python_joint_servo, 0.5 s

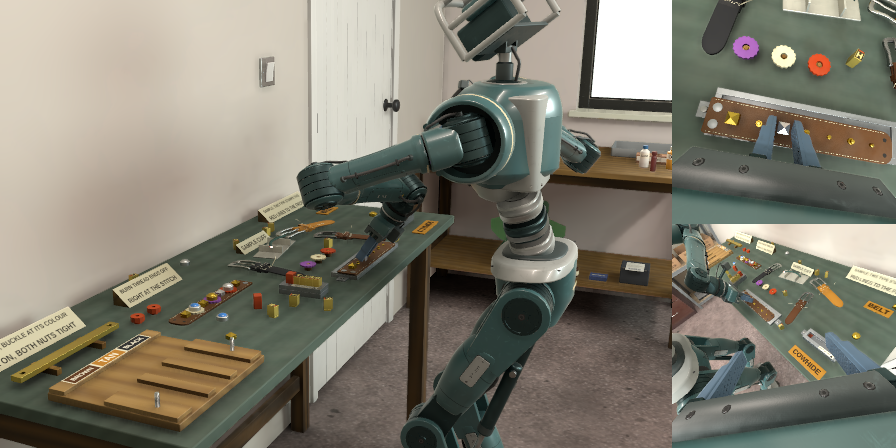R joints -48 47 79 129 -57 91 -45, 246 -369 258, 44 65 -62, 83 -56 -1, 110. L joints 72 23 -111 131 -152 95 114, 337 53 33, 56 -1 -83, -2 -100 0, 23. Torso joints 405. Base. Camera -356 1813 632, 39 -88 -27, -92 -40 0
right.servo_j([-0.830, 0.814, 1.377, 2.258, -0.991, 1.592, -0.790])
right.gripper.move(0.110)
left.servo_j([1.250, 0.397, -1.932, 2.290, -2.658, 1.665, 1.985])
left.gripper.move(0.023)
torso.move(0.405)
base.move(0.000, 0.000, 0.000)

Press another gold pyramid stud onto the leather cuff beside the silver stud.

right.servo_j([-0.830, 0.815, 1.378, 2.258, -0.990, 1.592, -0.788])
left.servo_j([1.357, 0.454, -1.849, 2.375, -2.491, 1.728, 2.043])
left.gripper.move(0.027)
torso.move(0.404)
